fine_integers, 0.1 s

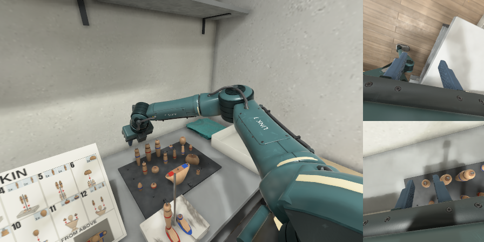R 658 -260 151, 56 -2 -83, -4 -100 0, 39. L 182 512 170, 1 0 -100, 99 10 1, 66. Base. Head -40 26. Camera 100 -59 522, 69 -58 -44, -64 -77 0
65756,-25991,15074,29935,-518,9114,3887,18191,51158,16993,20988,23287,155,6563,0,0,0,-6989,4550

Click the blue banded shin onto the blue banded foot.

65721,-25969,13306,29994,-27,9318,3887,18177,51143,16965,20990,23290,155,6563,3,0,1,-6986,4551
